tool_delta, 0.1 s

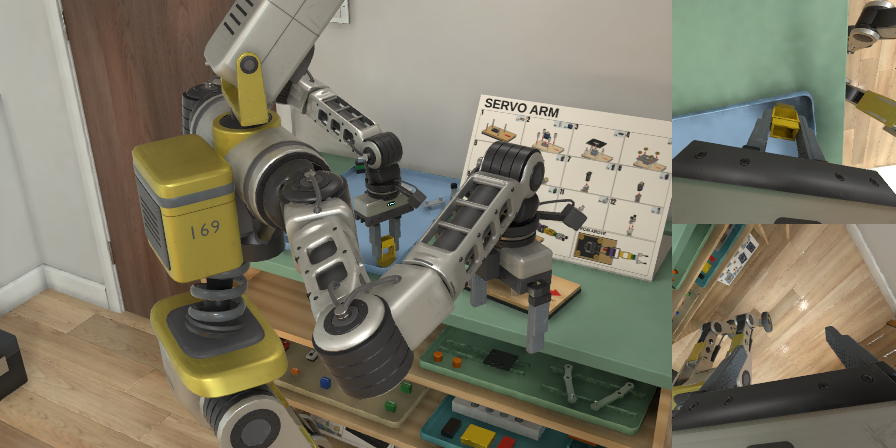R 182 627 912, 0 100 0, 44 0 -90, 110. L 51 834 1481, 0 100 0, -84 0 -54, 32. Base. Camera 876, -3 46 89, 100 6 0

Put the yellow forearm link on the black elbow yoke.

L500500498500500500488 B500500500
